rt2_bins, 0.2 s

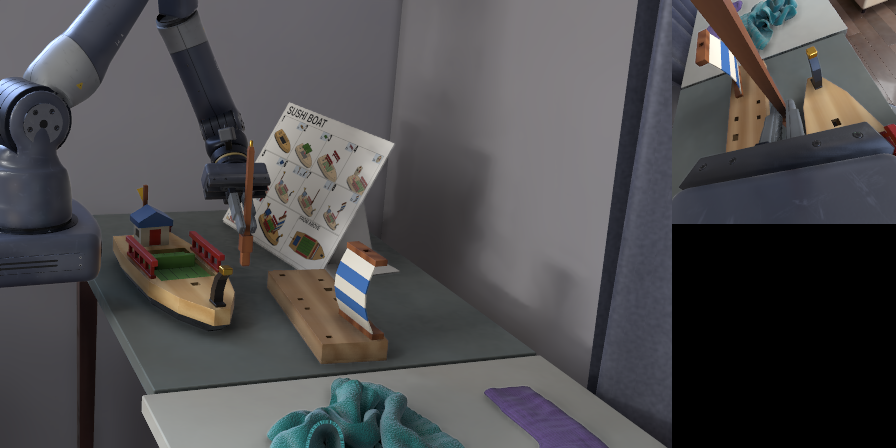R 416 -75 155, -6 -80 -60, -100 7 0, 9. Base. Camera -253 -1737 689, 43 86 -28, 90 -43 8

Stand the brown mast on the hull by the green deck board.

0 94 134 128 128 127 141 255 128 128 128
